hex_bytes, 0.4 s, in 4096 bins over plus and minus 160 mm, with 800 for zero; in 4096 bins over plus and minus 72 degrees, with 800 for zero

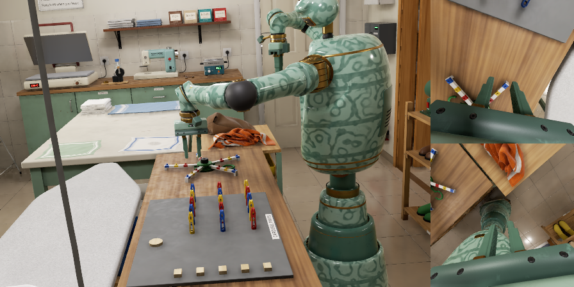R 250 270 2053, 0 100 0, 44 0 90, 21. L -110 479 1615, -1 100 0, -99 -1 -10, 33. Base. Camera 598, -2 27 96, 100 7 0

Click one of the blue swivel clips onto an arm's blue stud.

800800800800800800CEBD4587E83F80880585BB36800800800
